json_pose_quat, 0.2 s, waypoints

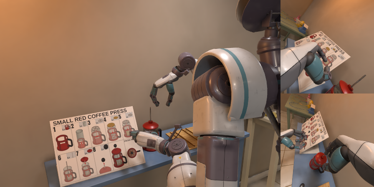R 596 185 279, 1 2 -100, 40 92 2, 35, tips 21 30 153, 34 86 155, 9 86 154. L 504 331 168, 98 -1 -20, -4 -99 -15, 9, tips 24 -37 133, 26 -79 135, 9 -54 93. Base. Camera -525 583 699, 93 -23 -29, -25 -97 -3
{"right": {"position": [0.596, 0.185, 0.279], "rotation": [0.000, 0.204, 0.979, 0.010], "gripper": 0.035, "thumb": [0.021, 0.030, 0.153], "index": [0.034, 0.086, 0.155], "middle": [0.009, 0.086, 0.154]}, "left": {"position": [0.504, 0.331, 0.168], "rotation": [0.045, -0.770, 0.066, -0.633], "gripper": 0.009, "thumb": [0.024, -0.037, 0.133], "index": [0.026, -0.079, 0.135], "middle": [0.009, -0.054, 0.093]}, "base": [0.000, 0.000, 0.000]}

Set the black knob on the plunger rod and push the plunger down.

{"right": {"position": [0.582, 0.162, 0.250], "rotation": [-0.003, 0.276, 0.961, 0.009], "gripper": 0.038, "thumb": [0.021, 0.028, 0.153], "index": [0.034, 0.088, 0.155], "middle": [0.009, 0.088, 0.154]}, "left": {"position": [0.504, 0.331, 0.167], "rotation": [0.046, -0.771, 0.065, -0.632]}}
